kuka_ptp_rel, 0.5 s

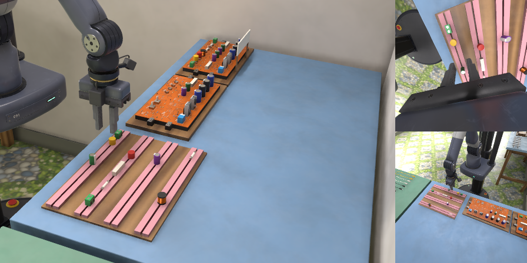R joints -3 33 106 0 41 82, 430 24 88, 0 0 -100, 98 20 0, 29. Torso joints 514. Base. Camera 1107 -740 696, -41 75 -52, 85 52 6

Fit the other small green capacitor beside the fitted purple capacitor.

PTP_REL {A1 7.49, A2 2.95, A3 0.01, A4 -0.03, A5 -2.99, A6 -7.46}
